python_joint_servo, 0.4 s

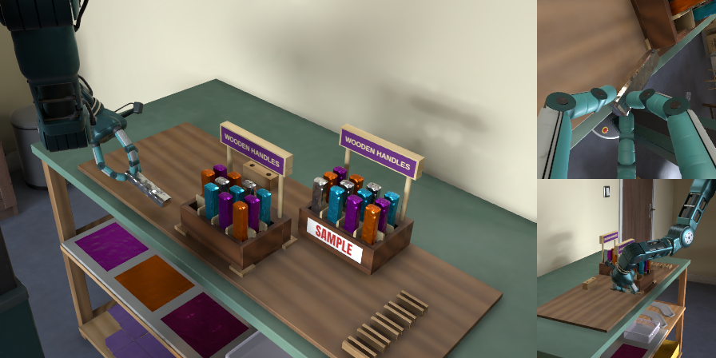R joints -64 25 65 -39 -88 -164, 345 266 99, 7 -69 -72, -83 -44 35, 20, tips 0 -23 152, 8 4 150, -20 12 152. Torso joints 787. Base. Camera -260 -766 834, 60 58 -55, 70 -71 2
arm.servo_j([-1.117, 0.437, 1.126, -0.682, -1.530, -2.862])
arm.gripper.move(0.020)
arm.move_thumb(0.000, -0.023, 0.152)
arm.move_index(0.008, 0.004, 0.150)
arm.move_middle(-0.020, 0.012, 0.152)
torso.move(0.787)
base.move(0.000, 0.000, 0.000)

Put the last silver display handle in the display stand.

arm.servo_j([-1.113, 0.374, 1.272, -0.746, -1.591, -2.788])
arm.gripper.move(0.006)
arm.move_thumb(-0.001, -0.009, 0.146)
arm.move_index(0.007, 0.003, 0.149)
arm.move_middle(-0.005, -0.001, 0.143)
